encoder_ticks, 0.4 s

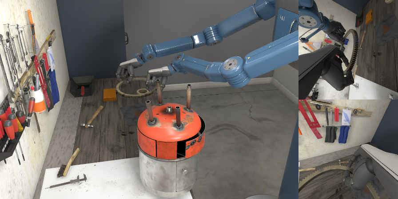R joints 42 39 -41 59 27 -42 75, 962 -522 384, 34 28 -90, 69 -73 3, 5, tips 25 46 154, 26 80 157, 9 64 89, -15 61 79, -31 59 73. L joints 54 -16 -85 54 1 -58 35, 790 -335 390, 45 30 -84, -69 72 -12, 4, tips 25 -49 154, 28 -83 157, 9 -64 89, -14 -61 79, -31 -59 72. Torso joints 840. Camera 966 1280 1218, -9 -88 -47, -99 11 -3
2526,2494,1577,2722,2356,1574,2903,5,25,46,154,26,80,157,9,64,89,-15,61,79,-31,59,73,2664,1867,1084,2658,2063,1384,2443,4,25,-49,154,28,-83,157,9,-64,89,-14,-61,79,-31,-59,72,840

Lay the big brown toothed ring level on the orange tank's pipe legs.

2544,2527,1586,2805,2380,1498,2898,0,27,65,145,30,62,146,9,63,89,-15,62,79,-30,59,73,2727,1900,1070,2757,2135,1311,2440,0,26,-65,146,29,-66,147,9,-64,89,-15,-61,79,-30,-59,73,840
